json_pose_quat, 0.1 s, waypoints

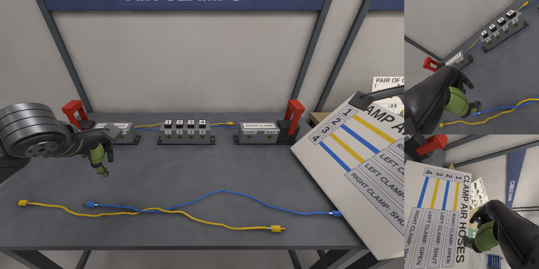R 410 -464 323, -13 -59 -79, 93 -35 11, 20, tips 15 23 124, 15 71 125, 6 43 74, -10 40 66, -21 39 60. L 427 249 188, 2 1 -100, -99 -12 -2, 19, tips 15 -23 125, 15 -71 125, 6 -44 75, -10 -40 66, -21 -39 60. Base. Head 0 37. Camera 108 0 532, 80 0 -61, 0 -100 0
{"right": {"position": [0.410, -0.464, 0.323], "rotation": [0.223, 0.787, 0.526, -0.231], "gripper": 0.020, "thumb": [0.015, 0.023, 0.124], "index": [0.015, 0.071, 0.125], "middle": [0.006, 0.043, 0.074], "ring": [-0.010, 0.040, 0.066], "little": [-0.021, 0.039, 0.060]}, "left": {"position": [0.427, 0.249, 0.188], "rotation": [0.011, -0.747, 0.665, -0.005], "gripper": 0.019, "thumb": [0.015, -0.023, 0.125], "index": [0.015, -0.071, 0.125], "middle": [0.006, -0.044, 0.075], "ring": [-0.010, -0.040, 0.066], "little": [-0.021, -0.039, 0.060]}, "base": [0.000, 0.000, 0.000], "head": [-0.001, 0.651]}

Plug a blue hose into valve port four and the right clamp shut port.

{"right": {"position": [0.402, -0.433, 0.306], "rotation": [0.267, 0.714, 0.588, -0.269]}, "left": {"position": [0.426, 0.273, 0.171], "rotation": [0.086, -0.729, 0.675, 0.064], "thumb": [0.014, -0.023, 0.125], "little": [-0.021, -0.039, 0.058]}, "base": [0.000, 0.000, 0.001], "head": [-0.015, 0.656]}
